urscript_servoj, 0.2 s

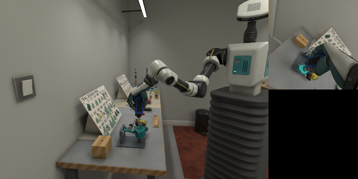R joints 53 -6 63 -35 -93 37, 637 -258 1040, -9 -8 -99, 72 -70 -1, 35, tips 5 18 124, 22 66 124, 5 71 125, -12 74 120, -28 69 109. Torso joints 390. Base. Camera 1112 338 1300, -59 -78 -21, -79 61 -2
servoj([0.9309, -0.1130, 1.1003, -0.6058, -1.6182, 0.6531])
rq_move(161)
set_thumb([0.005, 0.018, 0.124])
set_index([0.022, 0.066, 0.124])
set_middle([0.005, 0.071, 0.125])
set_ring([-0.012, 0.074, 0.120])
set_little([-0.028, 0.069, 0.109])
set_torso([0.390])
set_base([0.000, 0.000, 0.0000])

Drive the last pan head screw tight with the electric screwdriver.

servoj([0.9291, -0.1099, 1.0869, -0.6078, -1.6190, 0.6733])
rq_move(200)
set_thumb([0.022, 0.062, 0.108])
set_index([0.020, 0.055, 0.121])
set_middle([0.005, 0.062, 0.123])
set_ring([-0.012, 0.065, 0.119])
set_little([-0.028, 0.067, 0.109])
set_base([0.000, 0.000, -0.0004])
